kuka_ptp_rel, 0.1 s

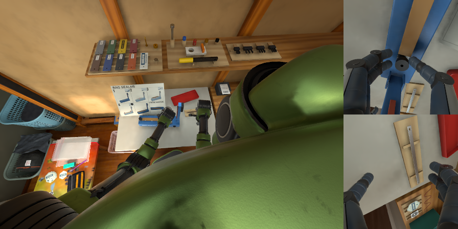R joints 34 -17 107 -3 -106 -4, 320 -394 113, 33 -23 -92, 80 -45 40, 102, tips 0 -60 145, 12 59 146, -12 59 146. L joints -53 13 70 -23 -53 -136, 411 -174 94, -7 -3 -100, 95 -31 -6, 29, tips 0 23 146, 12 -23 147, -12 -23 147. Torso joints 815. Base. Head -27 66. Camera 86 -31 997, 36 -18 -91, -46 -89 0

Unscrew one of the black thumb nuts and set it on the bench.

R: PTP_REL {A1 0.10, A2 0.07, A3 -0.10, A4 0.00, A5 0.01, A6 -0.11}
R: GRIP(102.2)
L: PTP_REL {A1 0.45, A2 -2.07, A3 2.08, A4 3.60, A5 2.17, A6 -3.74}
L: GRIP(29.9)
